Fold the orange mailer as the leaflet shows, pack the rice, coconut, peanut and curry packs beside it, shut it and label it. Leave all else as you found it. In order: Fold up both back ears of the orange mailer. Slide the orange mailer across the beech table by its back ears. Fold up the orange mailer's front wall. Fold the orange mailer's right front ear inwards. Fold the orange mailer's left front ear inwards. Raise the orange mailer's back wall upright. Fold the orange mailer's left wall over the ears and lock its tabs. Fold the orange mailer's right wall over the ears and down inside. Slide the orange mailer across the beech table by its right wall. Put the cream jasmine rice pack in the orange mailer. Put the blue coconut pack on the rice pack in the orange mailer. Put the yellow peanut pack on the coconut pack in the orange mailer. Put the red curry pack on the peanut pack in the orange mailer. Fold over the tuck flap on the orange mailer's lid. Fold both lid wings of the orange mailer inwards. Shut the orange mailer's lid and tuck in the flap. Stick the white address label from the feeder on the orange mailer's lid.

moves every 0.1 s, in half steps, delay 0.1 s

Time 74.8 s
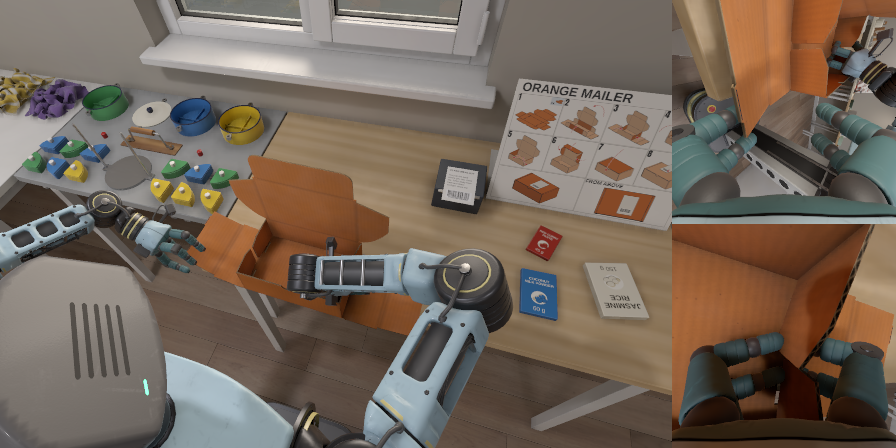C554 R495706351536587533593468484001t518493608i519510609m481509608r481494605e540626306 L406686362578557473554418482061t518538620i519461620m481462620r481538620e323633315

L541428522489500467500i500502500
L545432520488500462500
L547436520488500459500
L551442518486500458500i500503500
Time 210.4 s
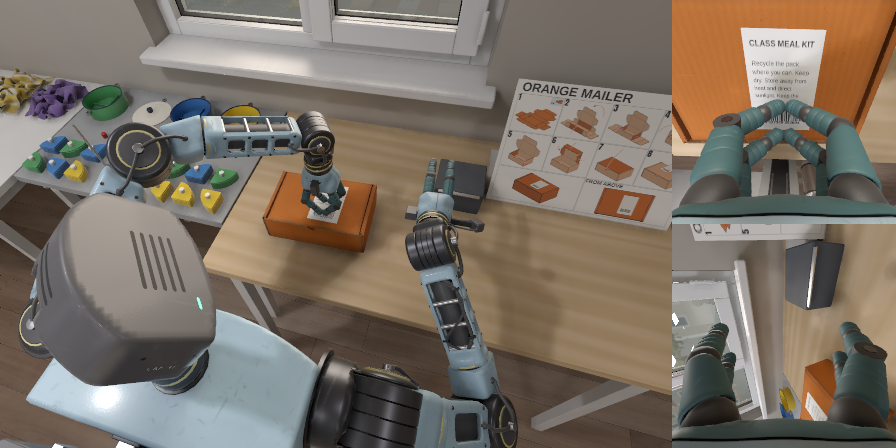C554 R543662381523543588489590459112t518434631i519566631m481566631r481434631e549683274 L481680391500600500597500474006t518512630i519490630m481489630r481510630e413606361

L499500502m500497501r500504501
hold
hold
L497500500
L499500502
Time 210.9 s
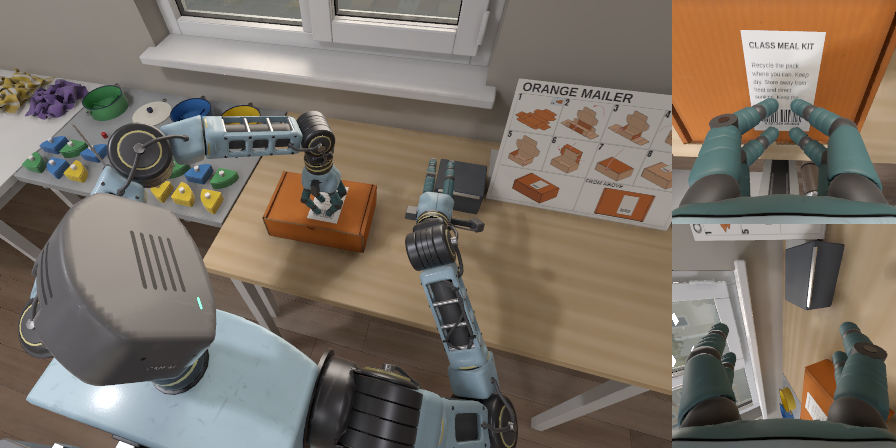C554 R543662381523543588489590459112t518434631i519566631m481566631r481434631e549683274 L481681391500600500597500474011t518514631i519487631m481486631r481514631e413607361

L499508502
L498522499
L497528498
L497520498
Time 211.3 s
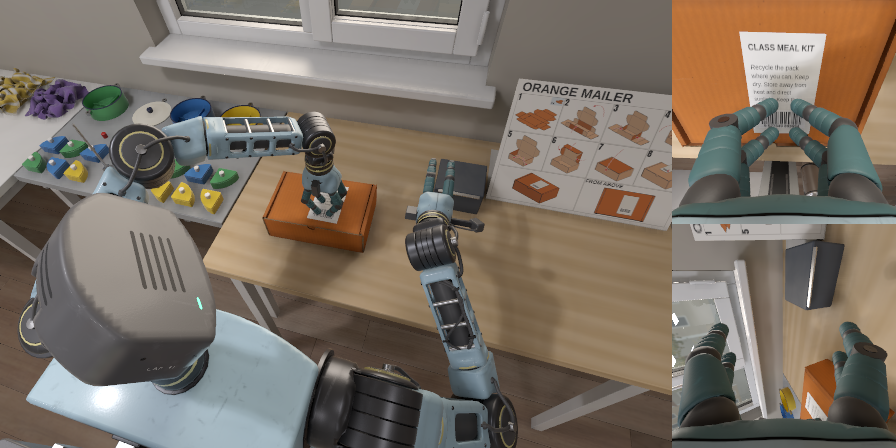C554 R543662381523543588489590459112t518434631i519566631m481566631r481434631e549683274 L481682392500600500597500474012t518514631i519486631m481486631r481514631e414607361

L497504500
L498486506
L501480518
L507480538
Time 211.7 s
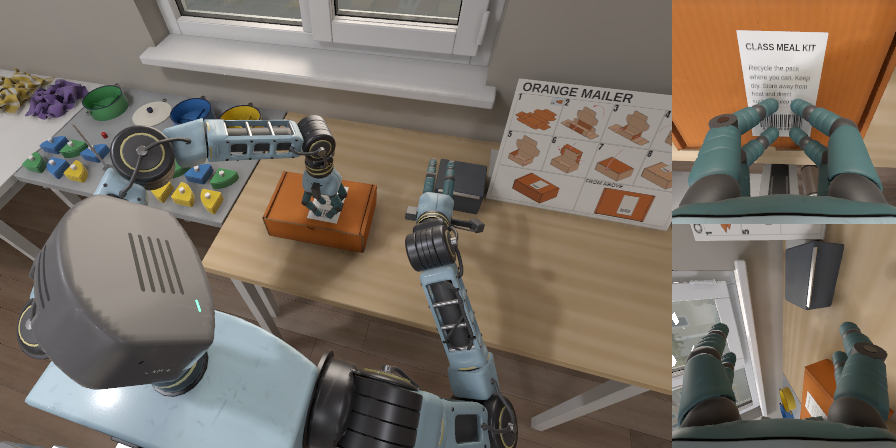C554 R543662381523543588489590459112t518434631i519566631m481566631r481434631e549683274 L482682392500600500597500474012t518514631i519486631m481486631r481514631e414608361

L512490548
L514498555
L510508547
L504522528
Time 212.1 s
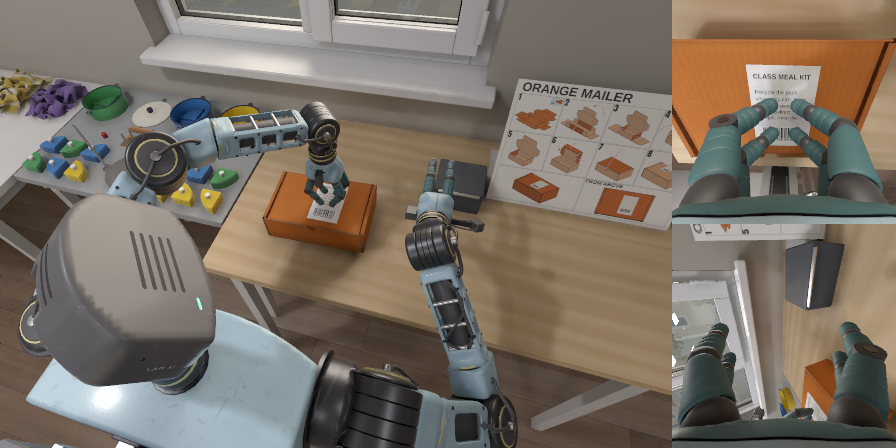C554 R543662381523543588489590459112t518434631i519566631m481566631r481434631e549683274 L484681399500600500597500474012t518515631i519486631m481486631r481514631e418612361

L499526512
L497520500
hold
Lt500499500
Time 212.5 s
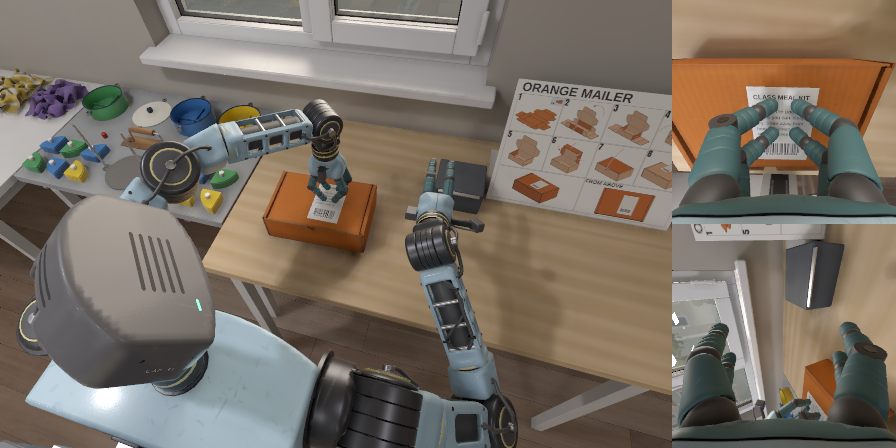C554 R543661380523542588489591459112t518434631i519566631m481566631r481434631e549683274 L484683403501600501597500474012t518514631i519486631m481486631r481514631e421616360

L497514500
Lt501499501m500499500
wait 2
Li500500501
hold
R496502505
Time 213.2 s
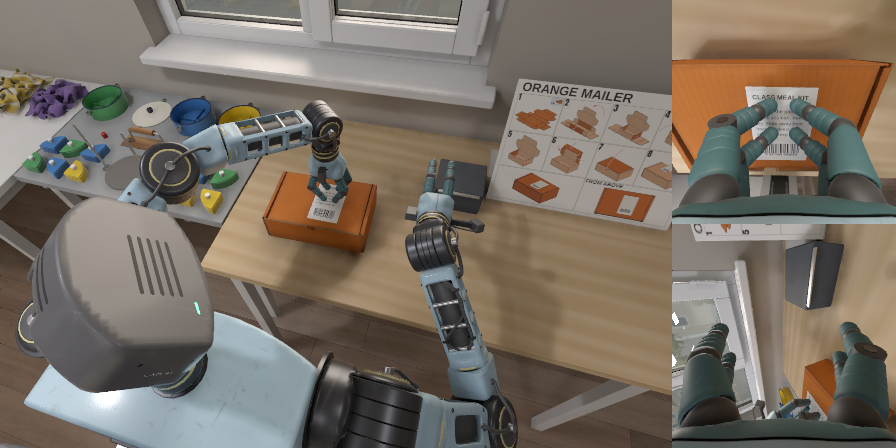C554 R543662380523542588489591459112t518434631i519566631m481566631r481434631e549683274 L485683403501600501597500474012t519513631i519486631m481486631r481514631e421616360

Lt500501501
hold
hold
Li500501501
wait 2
L497490500
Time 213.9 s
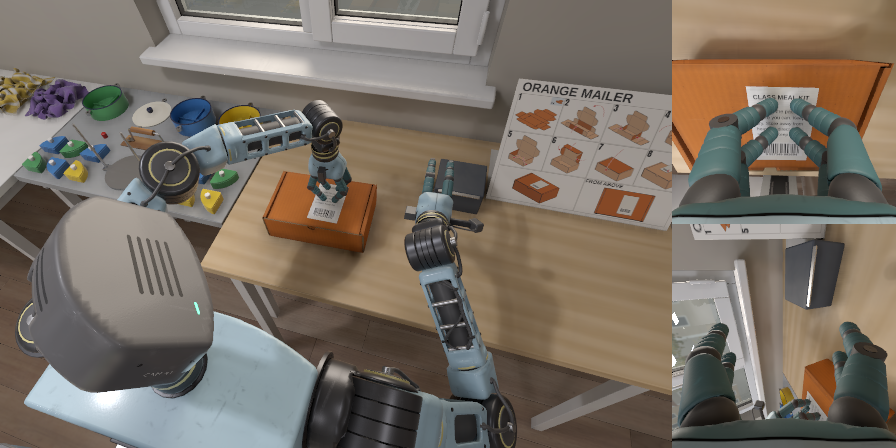C554 R543662381523542588489591459112t518434631i519566631m481566631r481434631e549683274 L485683403501600501597500474011t518514631i519486631m481486631r481514631e421616360

L494462498t501507500i500494500m500495500r500506500
L484432491t501521500i500479500m500483500r500518500
L469406478t500529499i500470499m500472500r500529500e464434496
L454398469t499527499i500471499m500471500r500529500
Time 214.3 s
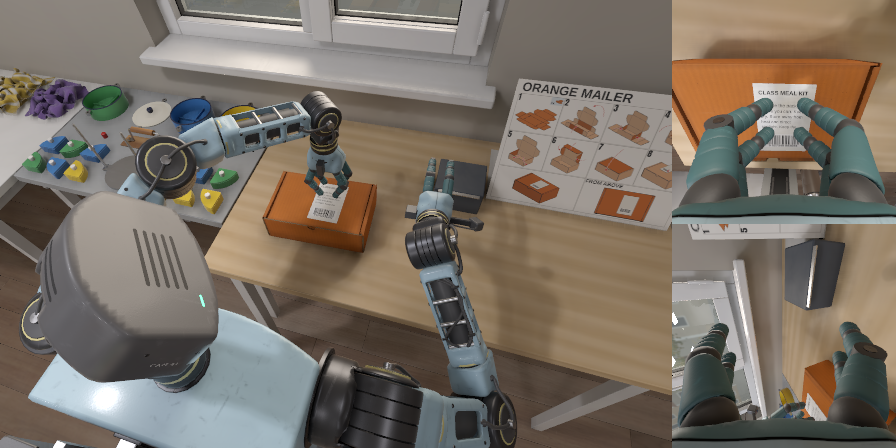C554 R543662382523543587489590459112t518434631i519566631m481566631r481434631e549683274 L484676403500600500597500474034t519526632i519476632m481477631r481523631e420614360

L441400469
L426408479
L415416488t500502500
L411422492
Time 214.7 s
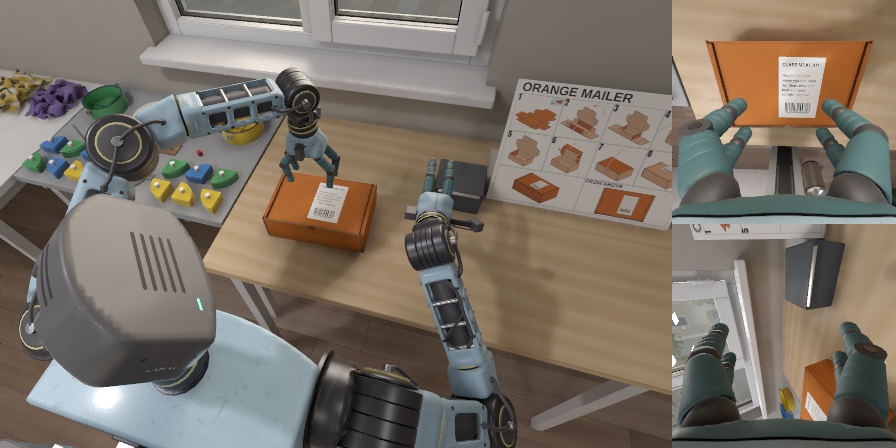C554 R543662381523543588489591459112t518434631i519566631m481566631r481434631e549683274 L474660399501600501597500474078t518548631i519453631m481453631r481547631e409601359

R498498499 L416430493
L436450496
L460470498
L481486499
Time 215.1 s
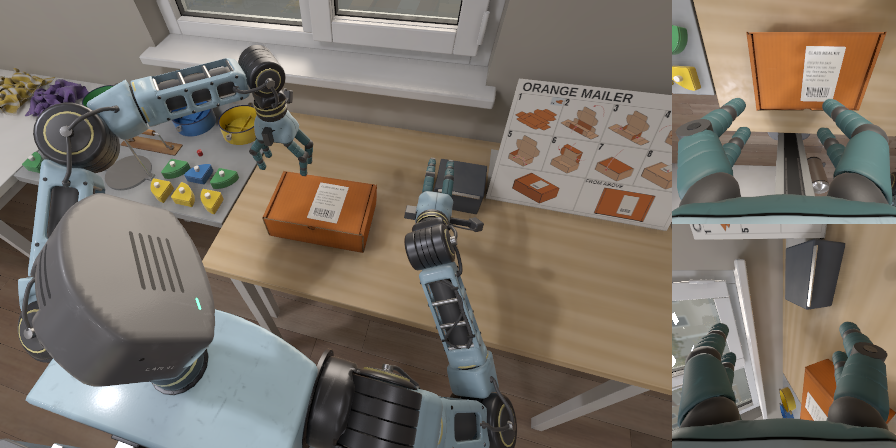C554 R543662381523542588489591459112t518434631i519566631m481566631r481434631e549683274 L461649398501600501597499474079t518548631i519452631m481452631r481548631e396594358

hold
hold
hold
hold
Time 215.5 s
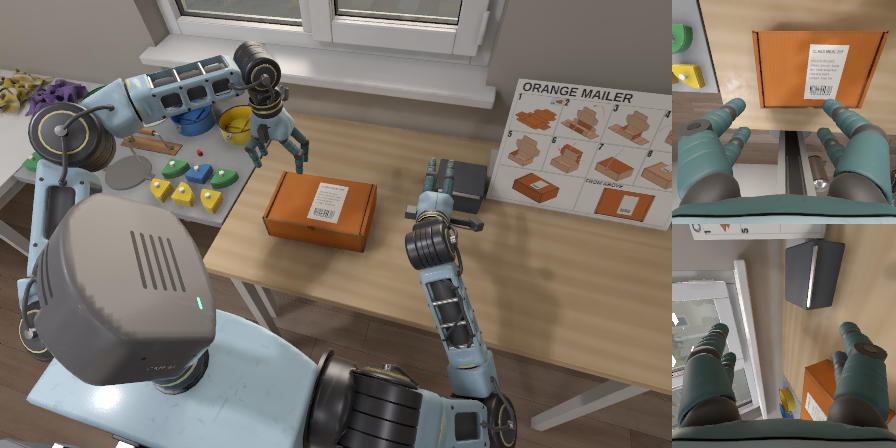C554 R543662381523543588489590459112t518434631i519566631m481566631r481434631e549683274 L460648398500600500597500474079t518548631i519452631m481452631r481548631e394593358

hold
hold
hold
hold
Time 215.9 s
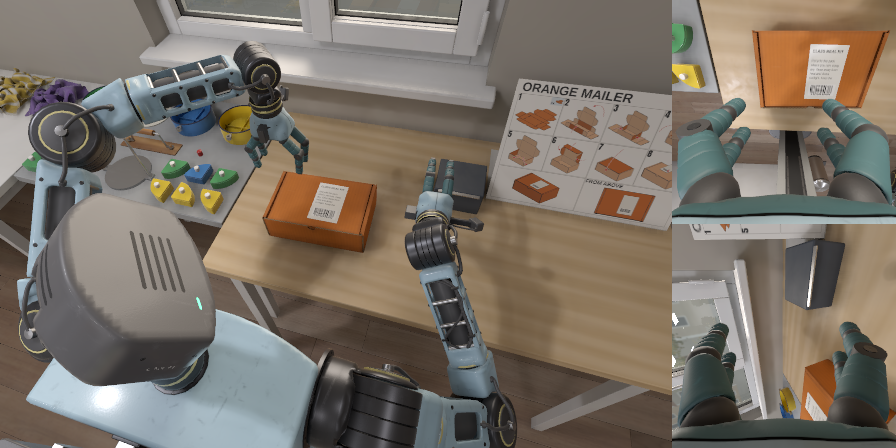C554 R543662381523543588489590459112t518434631i519566631m481566631r481434631e549683274 L460648398500600500597500474079t518548631i519452631m481452631r481548631e394593358

hold
hold
hold
hold
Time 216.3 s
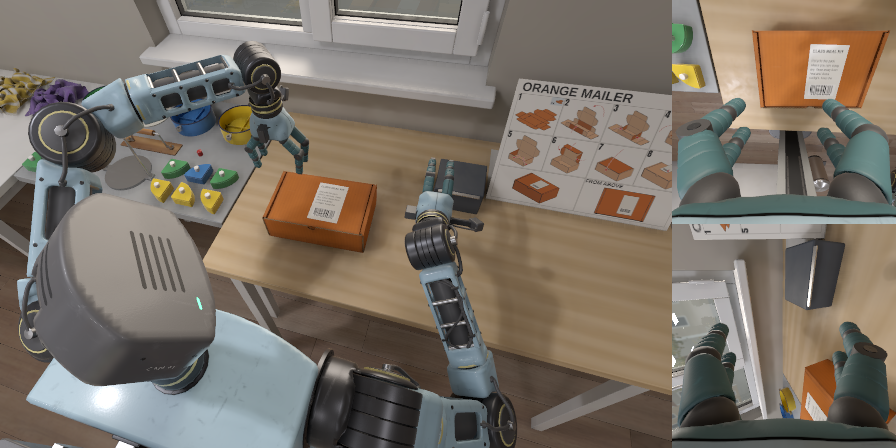C554 R543662381523543588489590459112t518434631i519566631m481566631r481434631e549683274 L460648398500600500597500474079t518548631i519452631m481452631r481548631e394593358

done
